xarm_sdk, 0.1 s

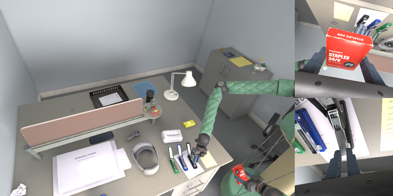R 754 76 59, 9 33 -94, -92 -33 -20, 13. L 550 263 266, 37 -77 -53, 90 43 0, 70. Base. Camera 1187 808 1345, -1 -74 -68, -100 -5 7
right.set_servo_cartesian([754.4, 76.4, 58.8, -168.0, 16.0, -67.3])
right.set_gripper_position(97)
left.set_servo_cartesian([549.9, 262.5, 266.0, 180.0, 58.2, 115.7])
left.set_gripper_position(541)
base.move(0.0, 0.0, 0.0)

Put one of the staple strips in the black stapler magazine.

right.set_servo_cartesian([752.6, 74.9, 57.3, -170.3, 16.0, -67.4])
right.set_gripper_position(75)
left.set_servo_cartesian([550.0, 261.8, 266.3, 179.9, 58.2, 115.6])
left.set_gripper_position(500)
